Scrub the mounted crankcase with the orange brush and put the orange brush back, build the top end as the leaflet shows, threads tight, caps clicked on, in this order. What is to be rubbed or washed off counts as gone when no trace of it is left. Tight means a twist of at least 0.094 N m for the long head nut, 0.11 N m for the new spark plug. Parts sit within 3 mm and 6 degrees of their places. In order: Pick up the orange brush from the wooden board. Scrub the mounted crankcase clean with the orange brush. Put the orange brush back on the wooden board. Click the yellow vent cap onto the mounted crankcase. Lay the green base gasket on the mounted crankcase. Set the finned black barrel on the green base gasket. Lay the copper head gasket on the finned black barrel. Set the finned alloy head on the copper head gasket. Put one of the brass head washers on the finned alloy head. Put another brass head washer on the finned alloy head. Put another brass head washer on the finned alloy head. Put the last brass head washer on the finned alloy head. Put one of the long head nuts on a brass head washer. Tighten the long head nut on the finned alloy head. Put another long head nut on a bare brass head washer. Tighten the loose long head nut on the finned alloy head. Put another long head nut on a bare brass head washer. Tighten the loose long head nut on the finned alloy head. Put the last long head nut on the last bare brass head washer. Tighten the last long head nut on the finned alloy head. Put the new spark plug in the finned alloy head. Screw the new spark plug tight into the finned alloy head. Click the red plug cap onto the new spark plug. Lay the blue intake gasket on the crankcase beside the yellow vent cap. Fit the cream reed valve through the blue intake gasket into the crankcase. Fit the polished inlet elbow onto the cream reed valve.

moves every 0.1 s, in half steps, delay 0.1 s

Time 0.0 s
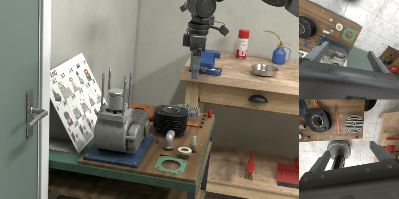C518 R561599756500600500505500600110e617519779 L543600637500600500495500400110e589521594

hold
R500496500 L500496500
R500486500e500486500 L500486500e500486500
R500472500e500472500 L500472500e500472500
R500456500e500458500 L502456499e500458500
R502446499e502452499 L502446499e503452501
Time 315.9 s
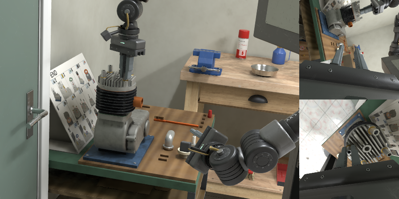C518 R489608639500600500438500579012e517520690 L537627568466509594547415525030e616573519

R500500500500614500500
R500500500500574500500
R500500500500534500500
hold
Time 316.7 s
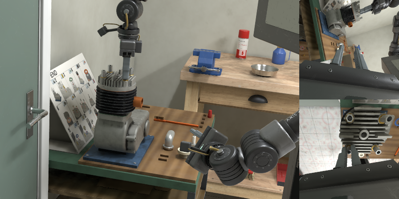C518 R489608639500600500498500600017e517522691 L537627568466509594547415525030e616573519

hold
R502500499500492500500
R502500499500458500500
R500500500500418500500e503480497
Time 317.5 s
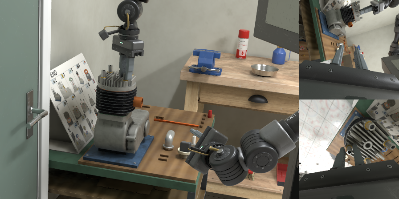C518 R489608639500600500432500573022e517518690 L537627568466509594547415525030e616573519

R500498500500386500500
R502500499500386500500
R500500500500388500500e504488494
R500500500500386500500e502494499
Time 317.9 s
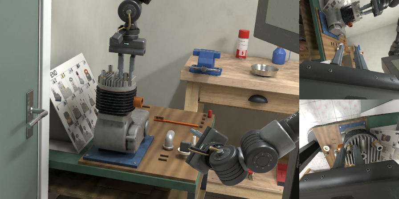C518 R489608639500600500400500496022e519512688 L537627568466509594547415525030e616573519

R500500500500386500500e499502503
R501500502500386500500e499502503
R501500502500386500500e499502503
R500498500500386500500e500500500
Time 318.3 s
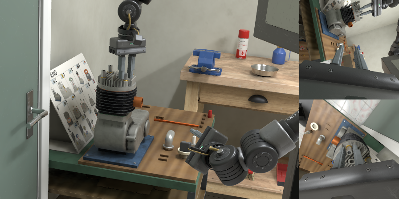C518 R489608639500600500431500428022e519512688 L537627568466509594547415525030e616573519

R500498500500386500500
R500500500500386500500e500500500
R500500500500386500500e499504503
R500500500500386500500
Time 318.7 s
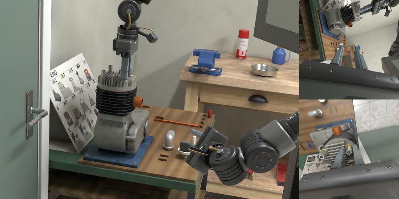C518 R489608639500600500499500400022e519512688 L537627568466509594547415525030e616573519

R500500500500386500500e501498502
R500498500500386500500e499504503
R501500502500386500500
R500500500500394500500e501498497
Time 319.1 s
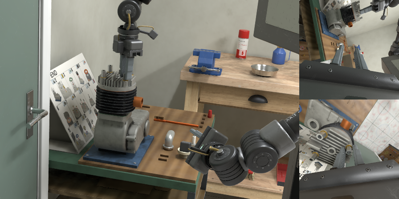C518 R489608639500600500561500421022e519512688 L537627568466509594547415525030e616573519

R500500500500428500500
hold
hold
R501500502500500500478
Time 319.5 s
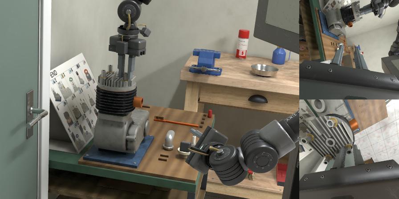C518 R489608639500600500588500452022e519512688 L537627568466509594547415525030e616573519

hold
hold
hold
R500498500500508500500
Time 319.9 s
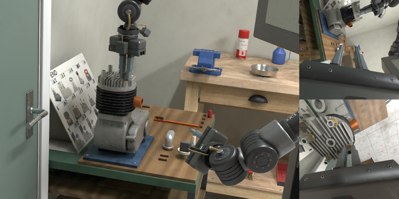C518 R489608639500600500588500452012e519512688 L537627568466509594547415525030e616573519

R500498500500544500500
R500498500500584500500
R500498500500610500500
R500498500500616500500
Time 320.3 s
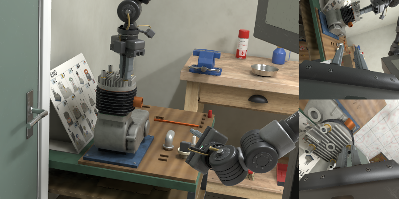C518 R489608639500600500558500419012e518515689 L537627568466509594547415525030e616573519

R499498498500618500500
R499498498500618500500
R499498498500616500500e498508505
R500498500500618500500e499502503
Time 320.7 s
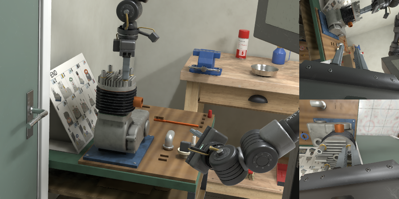C518 R489608639500600500484500401012e517520690 L537627568466509594547415525030e616573519

R500500500500618500500e500498500
R500500500500616500500e500500500
R500500500500616500500e500502500
R500500500500616500500e500500500
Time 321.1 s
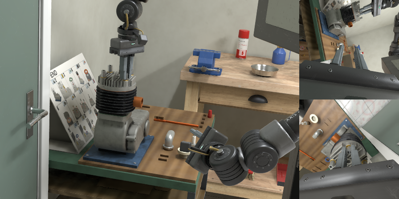C518 R489608639500600500419500441012e517520690 L537627568466509594547415525030e616573519

R500500500500618500500e500498500
R500500500500616500500e500500500
R500500500500618500500e501498497
R500500500500618500500e501498497
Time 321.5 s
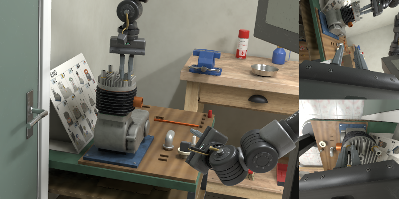C518 R489608639500600500400500506012e517520690 L537627568466509594547415525030e616573519

R500500500500616500500
R500500500500616500500e500500500
R500500500500618500500
R500500500500612500500
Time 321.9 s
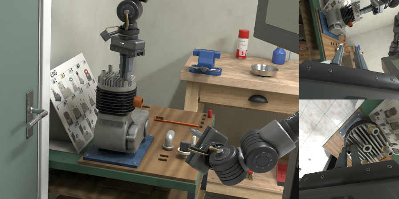C518 R489608639500600500433500574012e517520691 L537627568466509594547415525030e616573519

R500500500500576500500
R500500500500536500500
hold
hold
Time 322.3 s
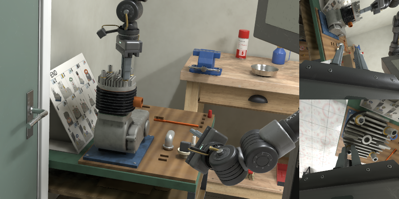C518 R489608639500600500469500595012e516522691 L537627568466509594547415525030e616573519

hold
R500500500500502500510
hold
hold
R500500500500500500500
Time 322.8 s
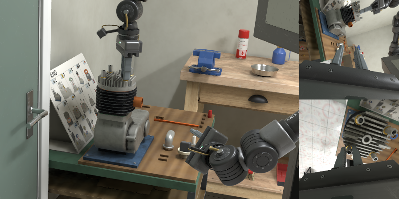C518 R489608639500600500470500595022e516522691 L537627568466509594547415525030e616573519

R503488501e502482499
R503466501500498500500e504460500
R521460509500486500514e501452519
R551476523500466500500e493462545
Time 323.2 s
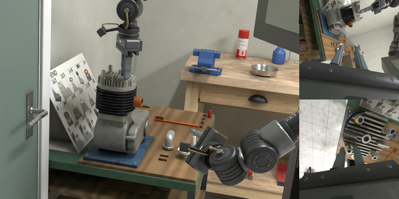C518 R489605639500600500469500595029e517517692 L537627568466509594547415525030e616573519

R581502538500448500500e488478564
R597518547500436500500e488490564
R604532549499430498500e489502557
R600540546499428498500
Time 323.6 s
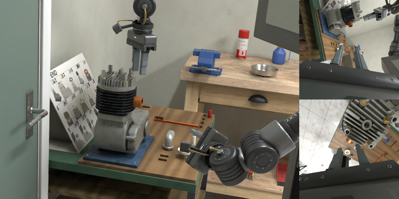C518 R504605646499600500438499578036e515514704 L537627568466509594547415525030e616573519

R597550543501428497500
R589560539502428499500
R582572536500428500500
R573584535499430498500e496554500
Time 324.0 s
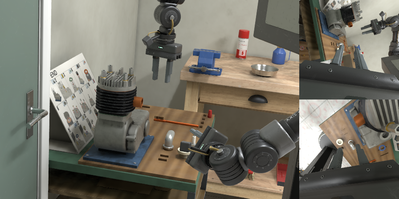C518 R522615654499600500409499541036e513520708 L537627568466509594547415525030e616573519

R568594532499428498500e498560488
R564598529500428500500
R564600527500428500500
R564602527500428500500
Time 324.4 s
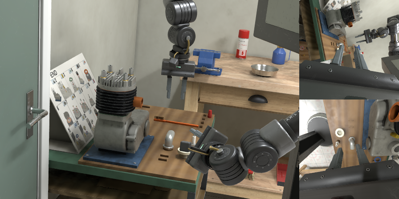C518 R535633660499600500400499493036e513533706 L537627568466509594547415525030e615573519

R561600526500428500500
R560600529500428500500e512596498
R557598528500434500500e517604506
R551588523500442500500e519594510
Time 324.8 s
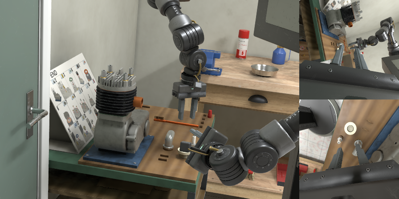C518 R546651665500600500412500453036e514546704 L537627568466509594547415525030e615573519

R538572516500456500500e522584518
R523556511500474500500e518564519
R508538505498490501500
R501524502
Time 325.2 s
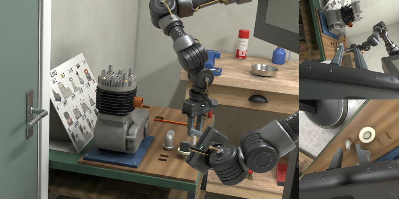C518 R554667669500600500431500428036e519564708 L537627568466509594547415525030e616573519

R500512500
R500504500500500500500
hold
R500500500
